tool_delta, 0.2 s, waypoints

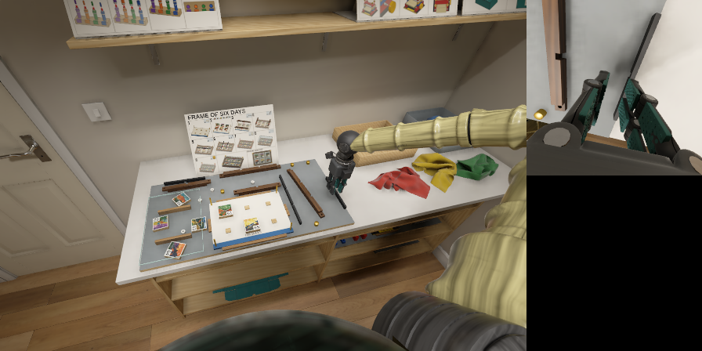R 303 716 666, 0 100 1, 96 0 26, 26. Base. Head -24 44. Camera 1650, 0 70 72, 100 0 0

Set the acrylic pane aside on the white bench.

R486522509499499503500 B500500500 E501500
